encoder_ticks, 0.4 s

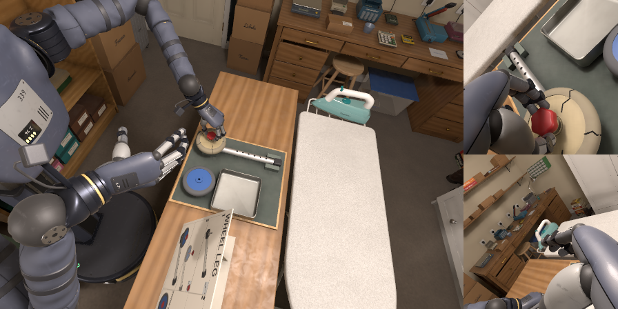R joints 39 27 -7 136 -113 76 -96, 439 -59 491, -2 96 -27, 100 4 7, 96, tips 15 -12 123, 21 106 124, 4 106 125, -13 107 122, -28 104 102. L joints 96 57 -126 107 48 -32 56, 534 250 108, -1 0 -100, -94 35 1, 29, tips 14 -26 124, 24 -70 125, 5 -70 124, -10 -41 63, -21 -40 57. Torso joints 798. Camera 576 -346 888, 5 55 -83, 99 8 11
2495,2357,1973,3591,763,2907,953,96,15,-12,123,21,106,124,4,106,125,-13,107,122,-28,104,102,3136,2699,612,3270,2594,1689,2690,29,14,-26,124,24,-70,125,5,-70,124,-10,-41,63,-21,-40,57,798

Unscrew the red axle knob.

2499,2356,1972,3589,762,2908,955,96,15,-12,123,21,106,124,4,106,125,-13,107,122,-28,104,102,3029,2629,748,3316,2466,1278,3196,13,20,-66,106,22,-48,118,5,-48,116,-10,-41,59,-21,-41,54,797
